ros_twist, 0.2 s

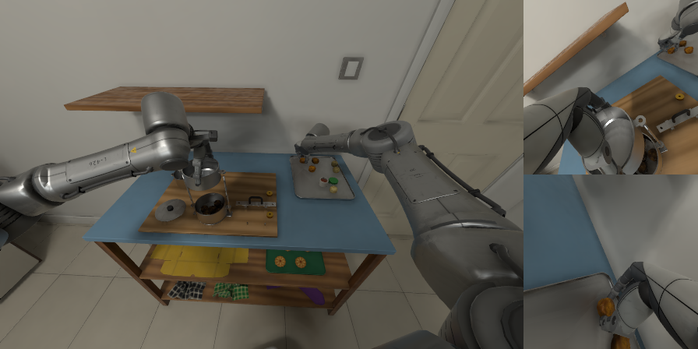R 875 -435 24, 7 -26 -96, 97 25 1, 18, tips 14 24 134, 17 70 135, 7 47 72, -11 44 64. L 620 45 223, 0 0 -100, -98 18 0, 104, tips 8 16 130, 25 -111 135, 7 -107 136, -11 -105 132. Base. Head -14 38. Camera 141 -22 553, 76 -19 -62, -24 -97 0

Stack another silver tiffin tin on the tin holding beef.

right_twist: {linear: {x: 0.000, y: 0.000, z: 0.000}, angular: {x: 0.00, y: 0.00, z: 0.00}}
right_gripper: {position: 0.003}
right_thumb: {thumb_x: 0.000, thumb_y: 0.000, thumb_z: 0.000}
right_index: {index_x: 0.000, index_y: 0.000, index_z: 0.000}
right_middle: {middle_x: 0.000, middle_y: 0.000, middle_z: 0.000}
right_ring: {ring_x: 0.000, ring_y: 0.000, ring_z: 0.000}
left_twist: {linear: {x: -0.001, y: -0.004, z: -0.045}, angular: {x: -0.02, y: 0.01, z: 0.00}}
left_gripper: {position: 0.094}
left_thumb: {thumb_x: -0.005, thumb_y: -0.001, thumb_z: -0.001}
left_index: {index_x: 0.000, index_y: 0.000, index_z: 0.000}
left_middle: {middle_x: 0.000, middle_y: 0.000, middle_z: 0.000}
left_ring: {ring_x: 0.000, ring_y: 0.000, ring_z: 0.000}
cmd_vel: {linear: {x: 0.000, y: 0.000}, angular: {z: 0.00}}
head: {pan: 0.00, tilt: 0.00}
